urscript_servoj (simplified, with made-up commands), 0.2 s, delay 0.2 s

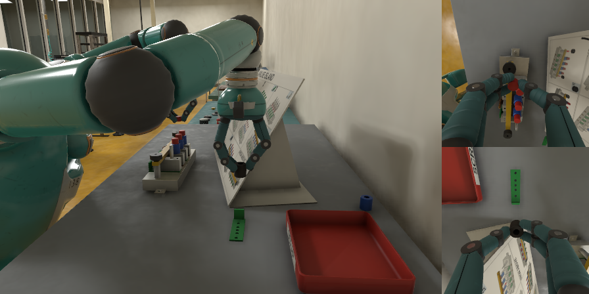R joints 103 75 -57 105 100 -101 -107, 495 -242 109, 0 1 -100, -96 30 1, 14, tips 0 -16 145, 12 15 146, -12 15 146. L joints 126 72 -75 120 111 -92 -121, 417 147 135, 1 0 -100, 95 -30 1, 6, tips 0 12 145, 12 -10 146, -12 -13 147. Torso joints 387. Base. Camera 321 -855 317, 21 94 -27, 98 -22 -2
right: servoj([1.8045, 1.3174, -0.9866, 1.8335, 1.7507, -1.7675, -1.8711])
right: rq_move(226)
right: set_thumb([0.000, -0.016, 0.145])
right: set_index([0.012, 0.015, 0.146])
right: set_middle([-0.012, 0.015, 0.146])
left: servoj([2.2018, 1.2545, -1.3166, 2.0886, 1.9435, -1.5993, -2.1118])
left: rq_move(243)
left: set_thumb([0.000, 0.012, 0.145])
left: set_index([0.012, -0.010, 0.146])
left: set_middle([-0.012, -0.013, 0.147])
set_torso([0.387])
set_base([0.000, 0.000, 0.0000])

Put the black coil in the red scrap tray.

right: servoj([1.7781, 1.2808, -1.0368, 1.4372, 1.6360, -1.7419, -2.2575])
right: rq_move(254)
right: set_thumb([0.000, -0.006, 0.141])
right: set_index([0.012, 0.008, 0.144])
right: set_middle([-0.012, 0.008, 0.144])
left: servoj([2.1978, 1.2532, -1.3188, 2.0881, 1.9415, -1.5972, -2.1129])
left: rq_move(255)
left: set_thumb([0.000, 0.001, 0.140])
left: set_index([0.012, -0.003, 0.143])
left: set_middle([-0.012, -0.003, 0.143])
set_torso([0.388])
set_base([0.000, 0.000, -0.0001])
